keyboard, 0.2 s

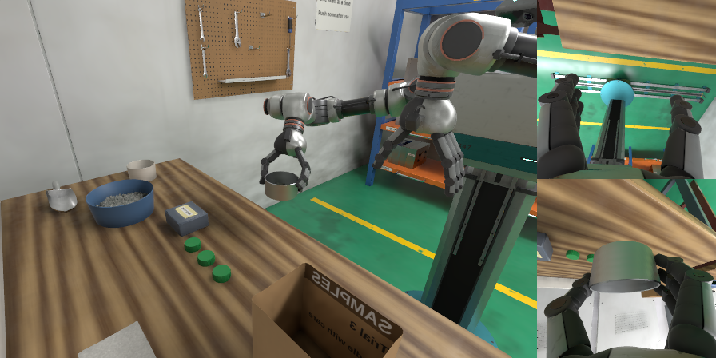R 43 326 697, -19 76 -62, 95 0 -30, 88, tips 0 -56 145, 23 46 147, 0 50 146, -23 47 147. L 292 218 514, 0 100 0, -68 0 73, 126, tips 0 76 145, 23 -74 147, 0 -74 147, -23 -74 147. Base. Camera 481, 0 42 91, 100 -1 0

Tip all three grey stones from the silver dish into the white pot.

R> x15 B -2 -50 0.0
